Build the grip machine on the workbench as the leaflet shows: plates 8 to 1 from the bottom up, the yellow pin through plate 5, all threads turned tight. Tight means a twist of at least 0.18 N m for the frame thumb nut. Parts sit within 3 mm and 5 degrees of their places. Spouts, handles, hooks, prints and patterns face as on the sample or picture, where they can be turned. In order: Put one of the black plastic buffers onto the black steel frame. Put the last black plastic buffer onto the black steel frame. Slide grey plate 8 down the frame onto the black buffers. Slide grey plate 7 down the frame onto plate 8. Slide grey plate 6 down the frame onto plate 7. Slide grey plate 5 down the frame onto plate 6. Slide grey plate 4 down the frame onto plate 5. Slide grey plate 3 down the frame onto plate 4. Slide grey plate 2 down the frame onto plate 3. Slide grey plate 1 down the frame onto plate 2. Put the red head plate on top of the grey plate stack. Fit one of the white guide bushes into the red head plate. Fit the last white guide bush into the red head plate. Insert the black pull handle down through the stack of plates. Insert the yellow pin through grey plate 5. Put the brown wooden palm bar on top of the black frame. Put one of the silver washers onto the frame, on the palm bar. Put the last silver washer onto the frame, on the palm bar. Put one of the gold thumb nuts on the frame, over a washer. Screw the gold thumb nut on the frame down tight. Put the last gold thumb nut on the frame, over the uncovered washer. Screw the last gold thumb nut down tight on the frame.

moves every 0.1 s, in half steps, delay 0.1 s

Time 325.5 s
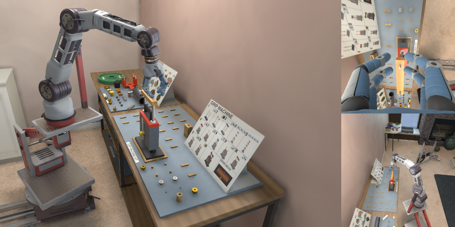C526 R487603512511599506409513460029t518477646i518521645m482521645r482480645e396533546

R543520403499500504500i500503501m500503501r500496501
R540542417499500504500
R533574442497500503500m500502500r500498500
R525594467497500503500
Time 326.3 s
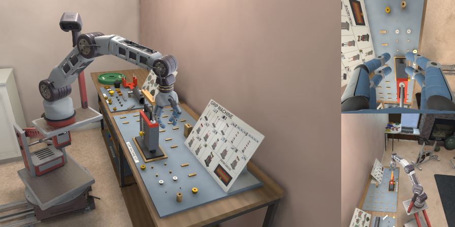C526 R502628484506600503408506461033t518476647i518524647m482524647r482476647e417556529

R520608480499500504500
R520608480497500503500
R520608480497500503500
R522608483
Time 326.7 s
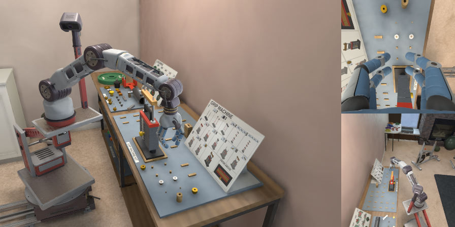C526 R506648480503600502408503461033t518476647i518524647m482525647r482476647e425568525

R520606482499500504500
R517600483
R511582489
R506558496498502499500
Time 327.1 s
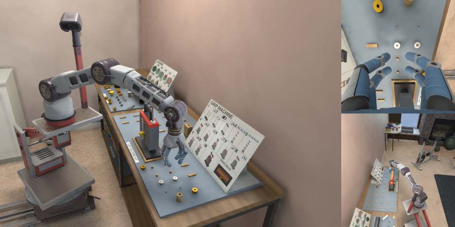C526 R510673476500600501408500461033t518476647i518524647m482525647r482476647e432584521

R503530499
hold
hold
hold
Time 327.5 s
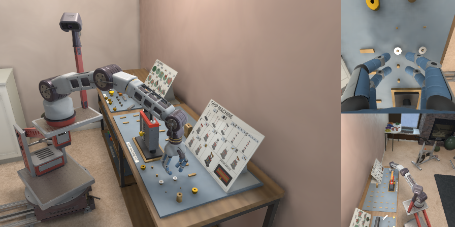C526 R511680475500600500408500461033t518476647i518524647m482525647r482476647e434589520

R500516500
R499532502
R499544502
R499542502
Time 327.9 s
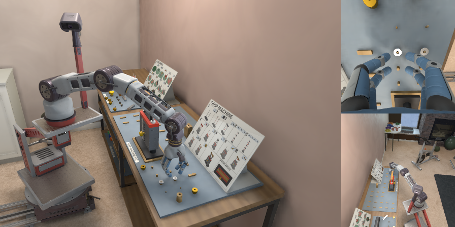C526 R511685475500600500408500461033t518476647i518524647m482525647r482476647e434590520

R502536501
R499526502
R500514500
hold
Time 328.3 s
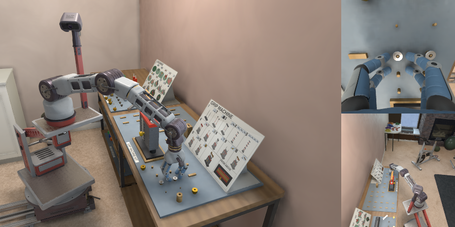C526 R511691475500600500408500461033t518476647i518524646m482524646r482475647e435594519

R500506500
Rt500504500i500497500m500497500r500503500
Rt500505500i500495500m500495500r500505500
Rt500505500
Rt500505500i500495500m500495500
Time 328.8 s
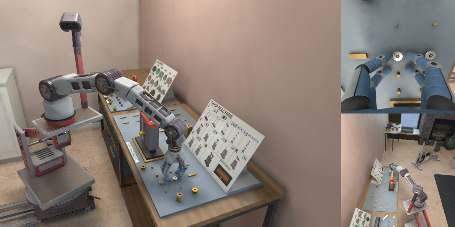C526 R511691475500600500408500461029t518479647i518524647m482524647r482476647e435594519

Rt500505500i500494500m500495500r500506500
Rt500505500m500495500r500506500
Rt500501500m500495500r500506500
Rt500500499i500493499m500495500r500506499
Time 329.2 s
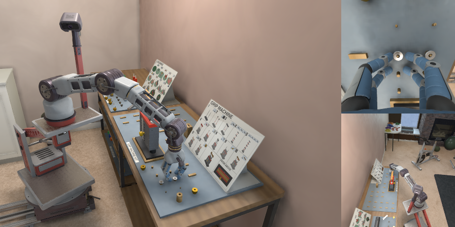C526 R511691475500600500408500462024t518483647i518523647m482518647r482479647e435594519

Rm500495500r500507499
Rm500495500r500506499
Rm500495500r500505500
Rt500501500m500495500r500504500
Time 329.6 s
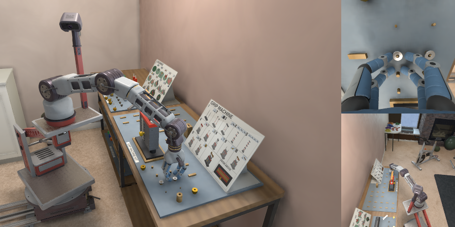C526 R511691475500600499408500462025t518482647i518522647m482512647r482486646e435594519

Rt500501500m500495500r500504500
Rt500501500i500499500m500495500r500505500
Rt500501500m500496500r500505500
Rr500505500
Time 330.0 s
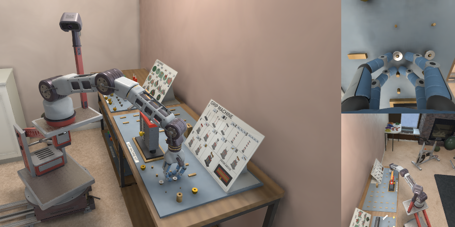C526 R511691475500600499408500462025t518482647i518522647m482508647r482491646e435594519

Rt500503499i500496499m500496498r500502499
Rt500506498i500491497m500491496r500506497
Rt500510496i500485495m500485493r500511494
R500506500500500500500t500512495i500485494m500482491r500514492
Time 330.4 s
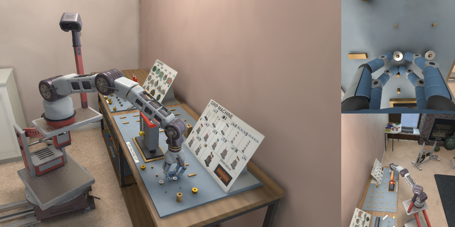C526 R511691475500600500408500461020t518483647i518519646m482508647r482494646e435594519

Rm500483492
Ri500487495r500514493
hold
hold
R499484502
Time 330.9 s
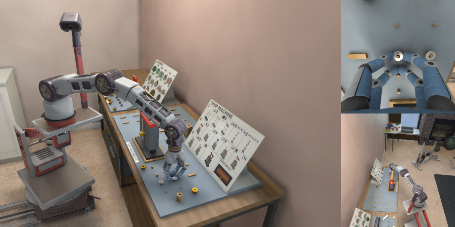C526 R511691475500600500408500461016t518485646i518516645m482506646r482495645e435594519

R499460504
R492426516
R485410528
R481398540
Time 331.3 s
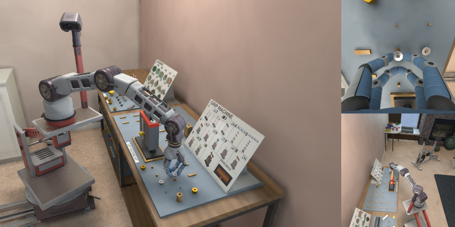C526 R510684477500600500408500461016t518485646i518516645m482505646r482495645e434588520

R478398541
R477396545
R477396543
R477398543
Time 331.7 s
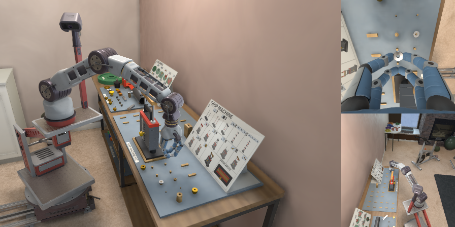C526 R506662485500600500408500461016t518485646i518516645m482505646r482495645e427569527

R477398543
R479398543
R479398543
R477398543
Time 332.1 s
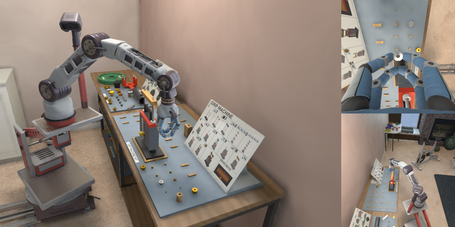C526 R502643493500600500408500461016t518485646i518516645m482505646r482495645e419555534

R477396543
R479398543
R479398543
R477398545
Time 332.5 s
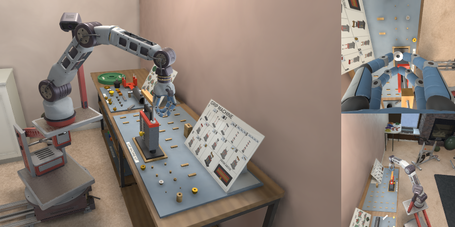C526 R496619503500600500408500461016t518485646i518516645m482505646r482495645e411544541

R475402548
R468418563
R460438577
R452462591
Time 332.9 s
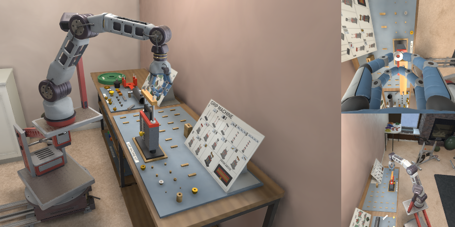C526 R491599514500600500408500461016t518485646i518516645m482505646r482495645e403536548

R450484597
R450502598
R448512598
R448516596
